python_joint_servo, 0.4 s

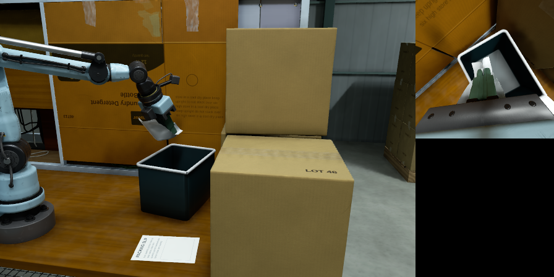R joints -28 -4 102 17 64 145, 347 245 223, 26 43 -86, 85 -52 0, 2. Camera 649 -721 494, -18 94 -28, 98 19 0
arm.servo_j([-0.483, -0.064, 1.777, 0.290, 1.124, 2.539])
arm.gripper.move(0.002)

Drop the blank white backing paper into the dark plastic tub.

arm.servo_j([-0.459, 0.184, 2.056, 0.323, 1.092, 2.518])
arm.gripper.move(0.004)
